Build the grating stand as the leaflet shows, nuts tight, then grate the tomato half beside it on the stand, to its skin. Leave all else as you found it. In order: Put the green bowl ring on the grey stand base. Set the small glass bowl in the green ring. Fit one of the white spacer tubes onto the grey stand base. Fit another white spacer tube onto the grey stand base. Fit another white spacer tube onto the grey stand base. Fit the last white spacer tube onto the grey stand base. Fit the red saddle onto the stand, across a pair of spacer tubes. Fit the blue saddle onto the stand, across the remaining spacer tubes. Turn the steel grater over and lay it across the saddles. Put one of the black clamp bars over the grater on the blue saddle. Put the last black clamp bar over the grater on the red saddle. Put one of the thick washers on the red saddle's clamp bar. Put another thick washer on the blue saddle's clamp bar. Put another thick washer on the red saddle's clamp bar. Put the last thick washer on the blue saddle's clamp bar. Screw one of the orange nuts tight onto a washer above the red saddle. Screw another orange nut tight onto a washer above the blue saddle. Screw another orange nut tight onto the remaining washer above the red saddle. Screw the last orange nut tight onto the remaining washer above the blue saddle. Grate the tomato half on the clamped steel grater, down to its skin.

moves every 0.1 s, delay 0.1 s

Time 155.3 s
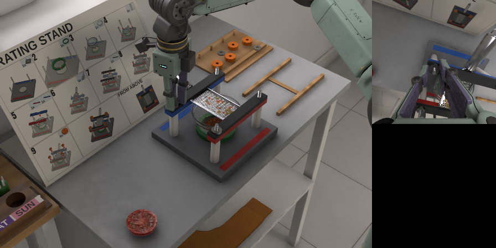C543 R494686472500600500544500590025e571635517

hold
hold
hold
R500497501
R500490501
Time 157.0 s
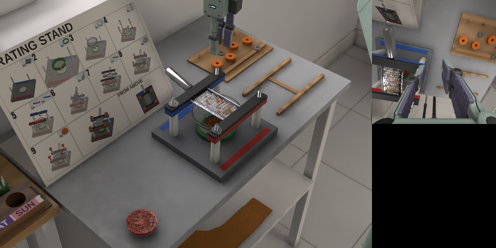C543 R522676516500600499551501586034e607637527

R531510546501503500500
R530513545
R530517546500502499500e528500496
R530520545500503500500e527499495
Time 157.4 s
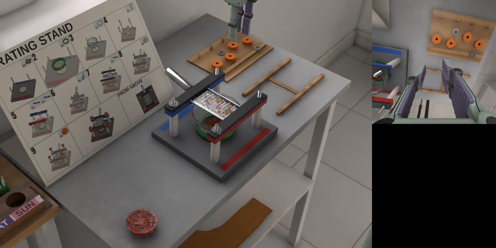C543 R537682538500600499554501584034e624641527

R529522544501503500500e522507498
R528524543501502500500
R525528539500502500500
R523533534500502500500
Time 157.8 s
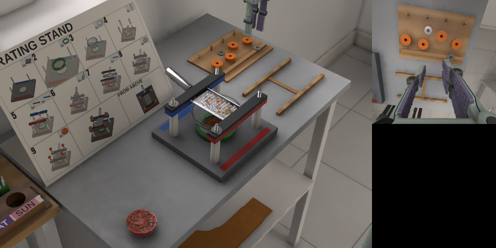C543 R548692556500600499557501582034e633646527

R517535525
R508531512
R502521504
R500510501
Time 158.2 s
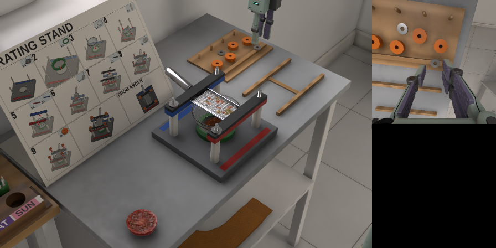C543 R553704563500600499558501582034e636653528

hold
hold
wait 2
R500505501
R500510502
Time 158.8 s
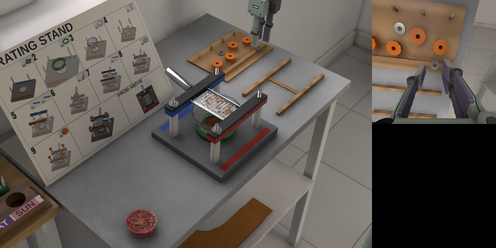C543 R553706563500600500558500582034e636653528

R500513501
R500512500
R500508500
hold
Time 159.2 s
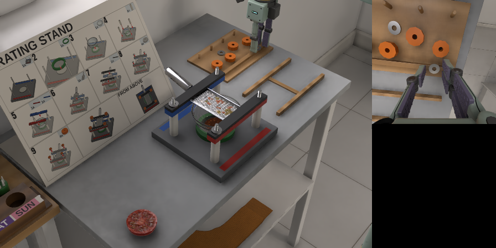C543 R553710563500600500558500582034e636655528

hold
R500501500500500500485
hold
hold
hold
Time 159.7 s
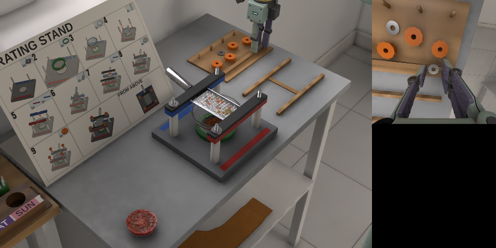C543 R553710563500600500558500581024e636655528

R500500500
hold
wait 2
R500493500
R500483499
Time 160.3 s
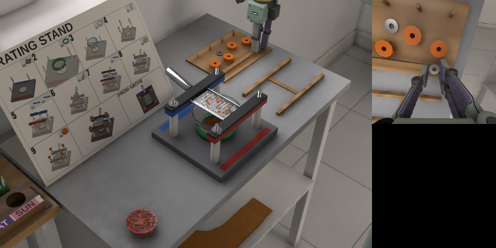C543 R553710563500600500558500582021e636655528

R499470495
R498462489
R497459477
R496461464
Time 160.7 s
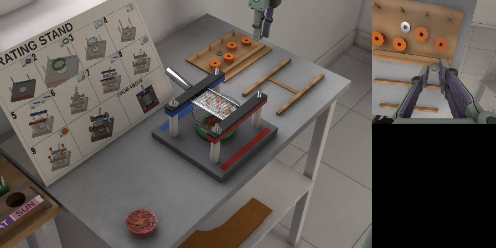C543 R553697560500600500558500581021e636650527

R495467456
R494471451
R494476448
R493480445e499486495
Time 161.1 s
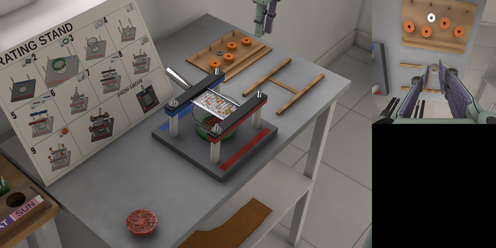C543 R551683541500600501558500582021e638641524

R493484444e497488496
R493489445e495488497
R493493443e492487497
R492497442e489487498
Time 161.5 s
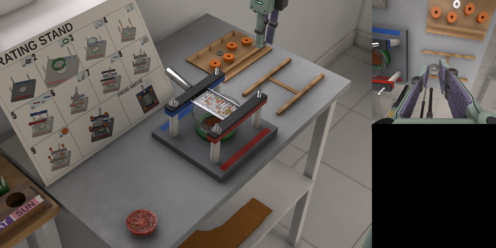C543 R548677515500600501558500582021e636633522

R492499441e486486498
R492500443e480495503
R493500445e474502507
R494502448e473499505
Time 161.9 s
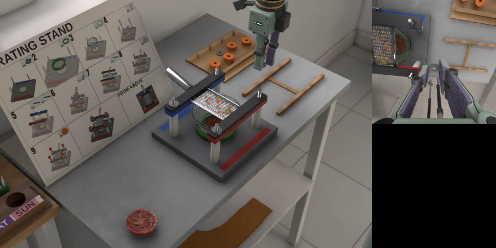C543 R545677491500600501558500582021e628630522

R495506461e479496502
R497511475e484504504
R498509489499501500500e490508505
Re495506503
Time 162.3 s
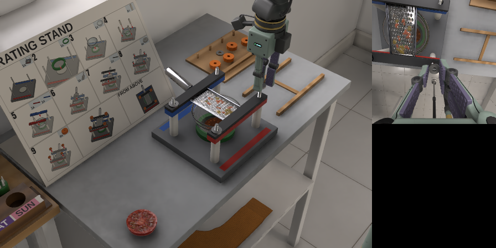C543 R544680479500600500558500581021e621631524

hold
hold
hold
hold
R500502500
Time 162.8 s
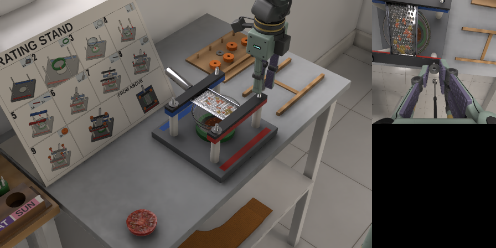C543 R543680479500600500559500581021e621631524

R500504499
R500505499
R500505500
R500505500
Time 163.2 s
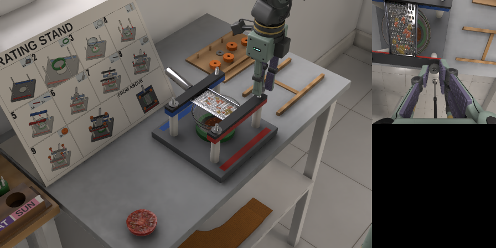C543 R543682479500600500559500581021e621632524

R500506500
R500506500
R500505500
R500505500
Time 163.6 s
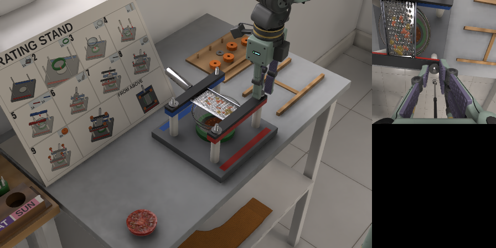C543 R543684479500600500559500581021e621633524

R500505500
R500505500
R500504500
R500503500
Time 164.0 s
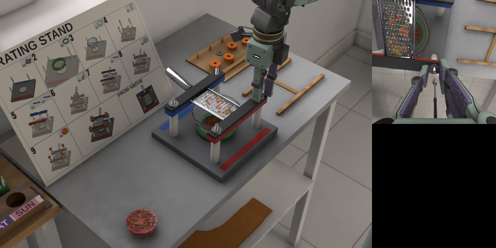C543 R543686479500600500559500581021e621633525

hold
hold
R500500500
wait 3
R500500500500500500510
hold
hold
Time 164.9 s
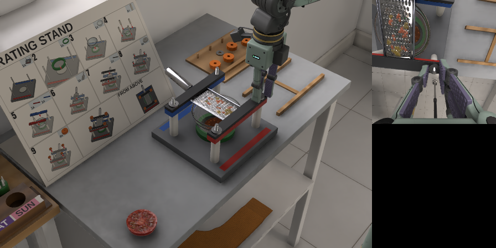C543 R543686479500600500559500581022e621633525

hold
hold
hold
R500498500
R500492501
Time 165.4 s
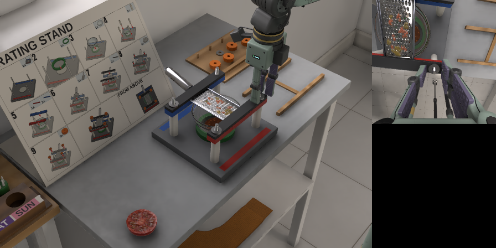C543 R544686479500600500559500581031e621633525

R499483503500498500500
R498475509500494500500
R496475518500488500500
R495486529500482500500
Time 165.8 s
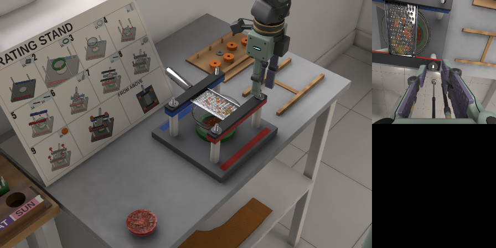C543 R543678482500600500554500584031e622632524

R493496538500476500497
R491500546500471499500e502514505
R489500550501468500500e502509503
R489500553501466500500e503503501
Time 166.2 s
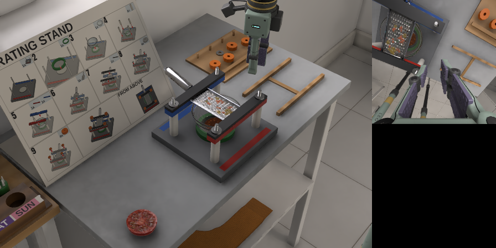C543 R540676496500600499525501597028e622638527

R489501555501465500500e499504502
R489502557501464500500e498499500
R489505555501464500500e495501501
R489511555501465501500e494499500
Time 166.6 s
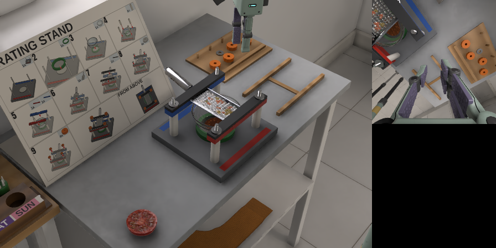C543 R535676518500600499476501597028e621640527

R489517553501466501500e491506503
R489523552501467501500e488515506
R490528549501469500500e486520507
R491530545501472500500
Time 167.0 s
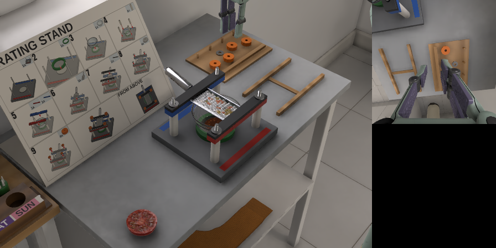C543 R531682540500600499433501574028e617643529

R492532540501475501500
R493537531502480501500
R495540522502485501500
R497534511501492500500
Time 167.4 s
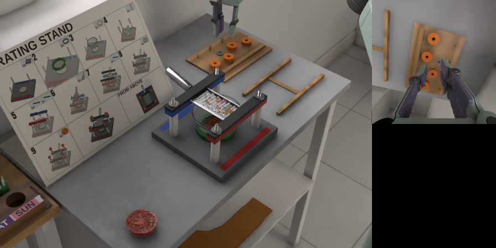C543 R527696557500600499411501545028e612652531

R498525505
R499512501
hold
hold
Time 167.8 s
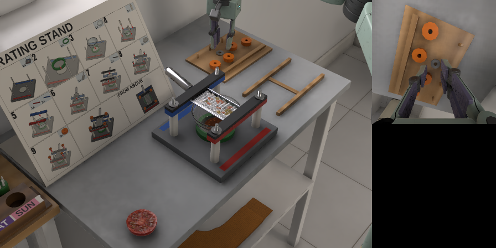C543 R526707560500600500408501539028e611657532

hold
hold
R499505501
R497510501
R497514501
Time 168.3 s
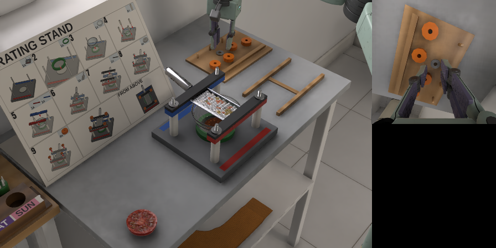C543 R526708560500600500408500539028e611658532

R499513500
R500509500
hold
hold
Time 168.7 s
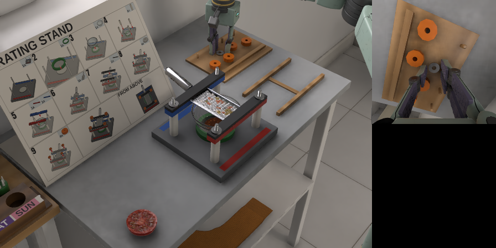C543 R526712560500600500408500539028e611660532

R500500500500500500490
hold
hold
hold
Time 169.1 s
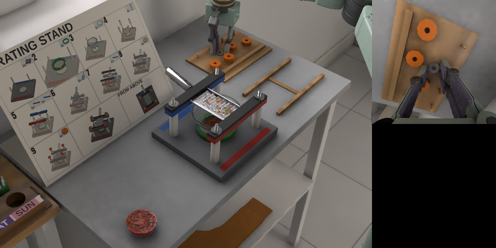C543 R526712560500600500408500539021e611660532

hold
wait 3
R500494500
R500486499
R500474498
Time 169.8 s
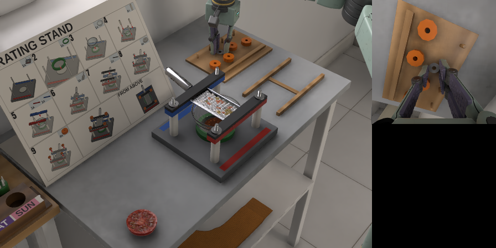C543 R526711560500600500408500539021e611659532

R499466495
R499459488
R498455479
R497458471e503467492
